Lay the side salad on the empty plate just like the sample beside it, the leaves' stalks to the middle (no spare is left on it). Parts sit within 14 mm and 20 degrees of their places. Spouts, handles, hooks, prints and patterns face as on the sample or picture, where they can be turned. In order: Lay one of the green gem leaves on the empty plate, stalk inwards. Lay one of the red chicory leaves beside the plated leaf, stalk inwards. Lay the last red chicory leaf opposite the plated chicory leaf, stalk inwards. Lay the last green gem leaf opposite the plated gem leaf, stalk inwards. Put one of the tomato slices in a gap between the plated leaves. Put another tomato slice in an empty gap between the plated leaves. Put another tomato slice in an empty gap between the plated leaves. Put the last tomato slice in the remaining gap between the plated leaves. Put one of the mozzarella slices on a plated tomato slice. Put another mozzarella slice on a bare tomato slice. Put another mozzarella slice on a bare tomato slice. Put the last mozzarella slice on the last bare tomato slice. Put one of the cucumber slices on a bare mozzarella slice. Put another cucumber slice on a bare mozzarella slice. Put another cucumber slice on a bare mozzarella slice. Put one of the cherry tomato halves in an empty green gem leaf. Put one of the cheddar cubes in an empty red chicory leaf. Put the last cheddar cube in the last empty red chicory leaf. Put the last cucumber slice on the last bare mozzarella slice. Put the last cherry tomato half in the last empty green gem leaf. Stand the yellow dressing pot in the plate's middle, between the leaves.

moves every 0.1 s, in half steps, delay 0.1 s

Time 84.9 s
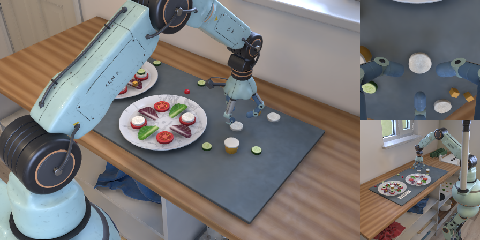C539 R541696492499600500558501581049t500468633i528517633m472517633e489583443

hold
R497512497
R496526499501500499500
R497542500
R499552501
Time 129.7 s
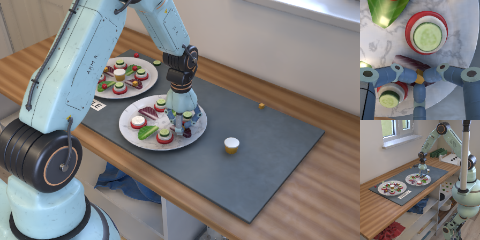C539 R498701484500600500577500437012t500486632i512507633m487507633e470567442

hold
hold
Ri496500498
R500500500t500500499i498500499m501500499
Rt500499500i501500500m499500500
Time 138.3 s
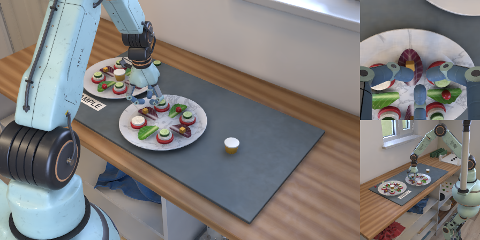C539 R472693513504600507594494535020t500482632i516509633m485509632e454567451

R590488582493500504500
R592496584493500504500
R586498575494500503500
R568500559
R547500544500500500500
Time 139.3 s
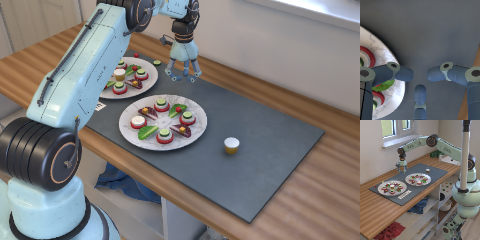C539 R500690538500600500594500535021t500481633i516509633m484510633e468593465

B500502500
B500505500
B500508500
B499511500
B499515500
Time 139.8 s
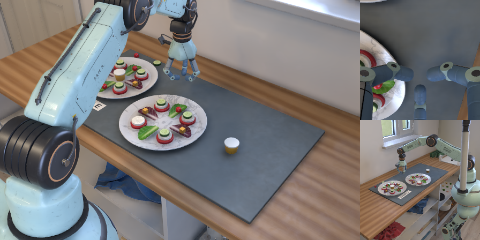C539 R499690539500600500594500535021t500482633i516509633m484510633e467593466

B500518500
B500521500
B499524500
B499527500
R497500500 B499529500
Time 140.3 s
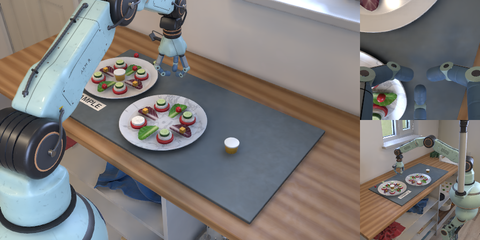C539 R489691547500600500594500535021t500482633i516509633m484510633e459593472

B499531500
B499533500
B499534501
B499535501
B499537500
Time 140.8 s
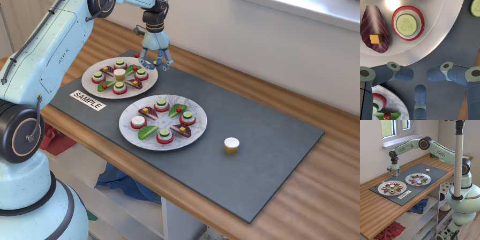C539 R477691557500600500594500535021t500482633i516509633m484510633e445593483

B499538500
B499539500
B499539500
B499538500
B499537500
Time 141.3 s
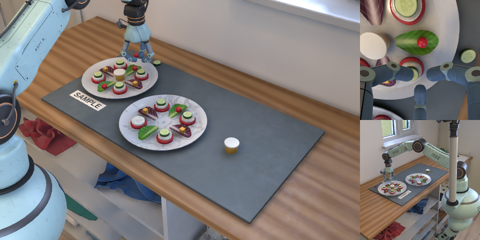C539 R458691571500600500594500535021t500482633i516509633m484510633e428593497

B499537500
B499536500
B499535500
B499533500
B499531500
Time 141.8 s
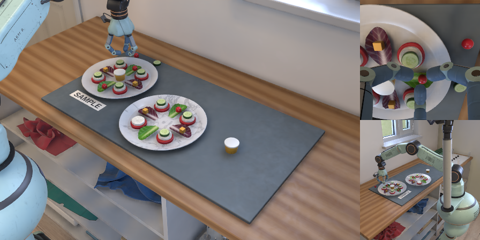C539 R443691584500600500594500535021t500482633i516509633m484510633e412593509

B499529500
B499526501
B499524501
B499522500
B499519500
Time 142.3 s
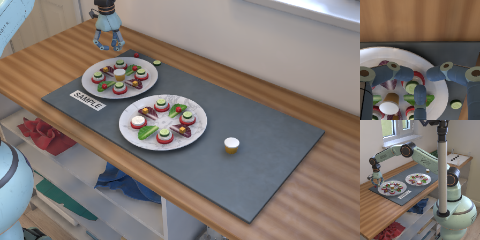C539 R431691593500600500593500535021t500482633i516509633m484510633e400593519

B500516500
B500513500
B500509500
B500505500
hold
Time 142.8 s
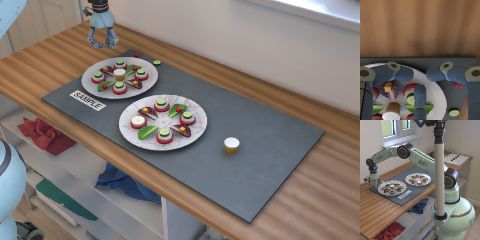C539 R425691598500600500593500535021t500482633i516509633m484510633e394593524

hold
R514500497t500495500i504502500m496502500
R531500494500502500500t500491500i507504500m492504500
R553500490501512499500
R575500488503526497500i505503500
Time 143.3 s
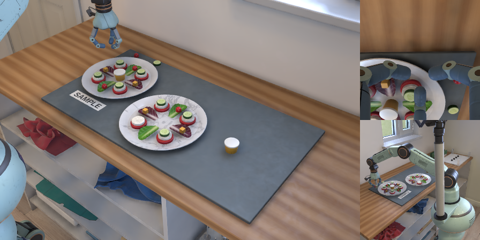C539 R430691597500600500594500534032t500475633i520512633m480512633e395594524

R594500485504538498500
R608500481504546498500
R617500478506550497500
R610504480506548497500
R600514482506546497500
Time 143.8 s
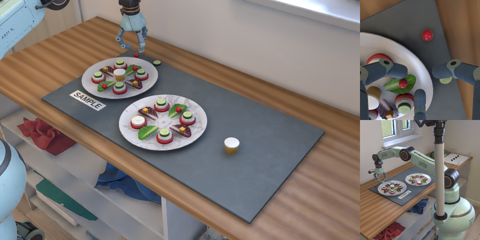C539 R455691593502600503600498499039t500472633i524514633m476514633e407603521

R589526485506542497500
R558534491506530497500
R528534496504518498500
R510522498501510499500
hold
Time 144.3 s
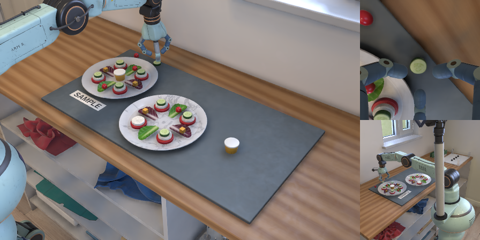C539 R474698589505600506594498465039t500472633i524514633m476514633e417621519

hold
hold
R499512501
R497524503
R497532503
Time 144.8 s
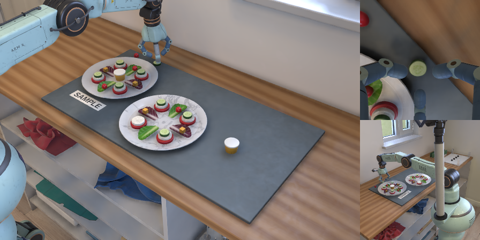C539 R474700590505600506593497465039t500472633i524514633m476514633e417622519

R500532503
R500526500
R500514500
R500506500
hold
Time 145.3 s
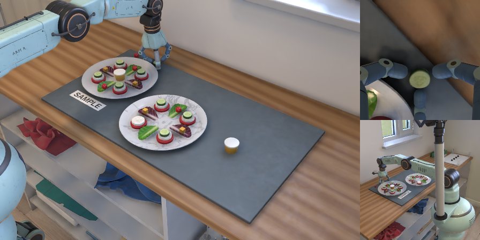C539 R474706590505600506593497465039t500472633i524514633m476514633e417627520

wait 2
Rt500507500i495497500m505498500
hold
Rm504498500
Rt500503500i495497500m504497500
Rt500498499i499499499m500499500
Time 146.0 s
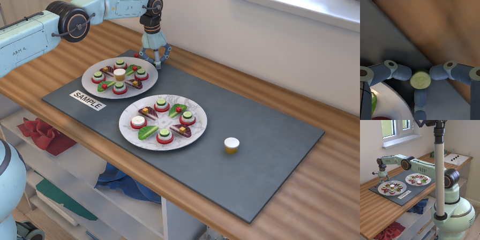C539 R474707590505600506593497465029t500479633i520511633m480512633e417627520

Rt500500498i497498497m503498498
Rt500501498i496498497
R500492500t500503499m504498498
R501482499
R500466492
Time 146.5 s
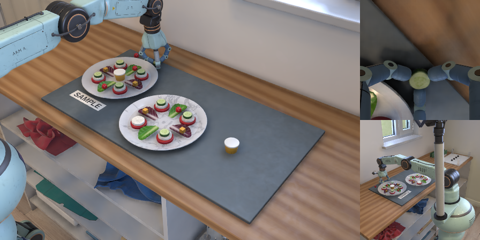C539 R474706590505600506593497465027t500478632i518510632m481510632e417627520

R498454482
R494452453
R492462424
R489472401
R487488386
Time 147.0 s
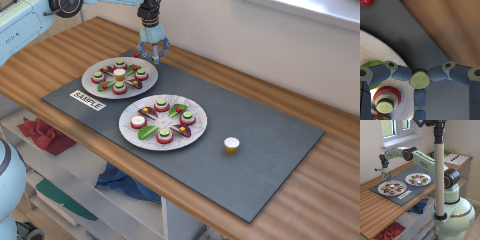C539 R473695580506600507593497465026t500479632i518510632m481510632e416603514

R485498379
R484502377i498498499
R484502377
R485502379
R487502377
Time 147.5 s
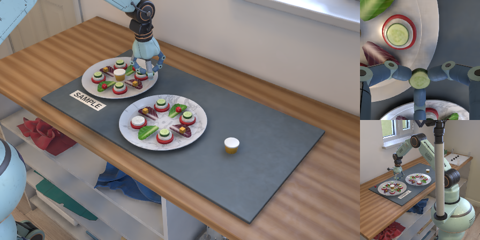C539 R470694548506600507593497465026t500479632i518510632m481510632e414578498

R487502380
R487500380
R487500377
R487502386
R487504394
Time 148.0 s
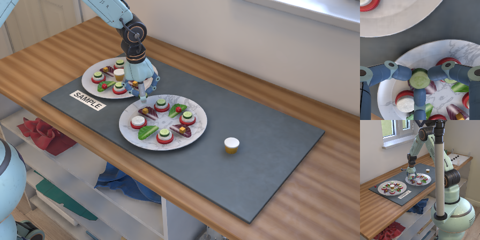C539 R466694514506600507593497464026t500479632i518510632m482510632e412565482

R491510417
R496516446
R498516473
hold
hold
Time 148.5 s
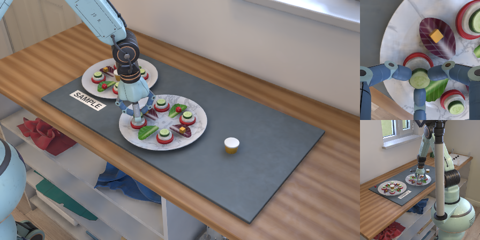C539 R464696495506600507593497464026t500479632i518510632m482510632e413563474

hold
hold
R500508500
R500516500
R500514500500498500500
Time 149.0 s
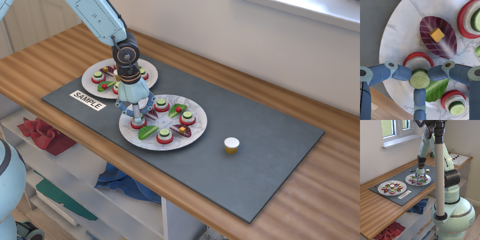C539 R464697495506600506593497464026t500479632i518510632m482510632e414563475

R500510500
hold
R500502500
hold
hold
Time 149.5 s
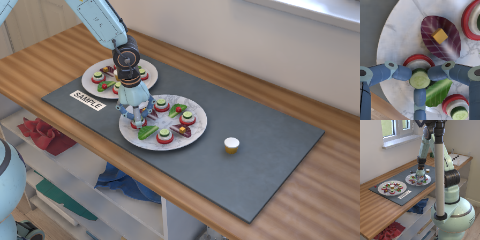C539 R464700495505600506594497465026t500479632i518510632m482510632e415564475

R500498500i499498500m502498499
Rt500501500i500499500m501499500
Rt500499500i501501500m499501500
R499496501t500496500i502502500m497502500
R499482501i502502500
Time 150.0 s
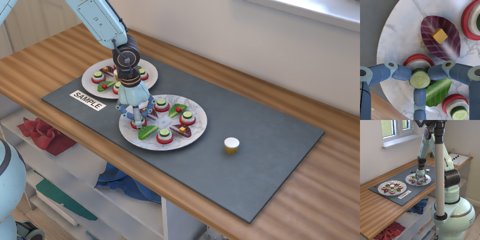C539 R464699495505600506594497465027t500478633i519510633m481510632e415564475

R497470509
R495474543500496500500i502501500
R492482581500492500500i501501500m499501500
R492492608499488499500
R488498623500486500500
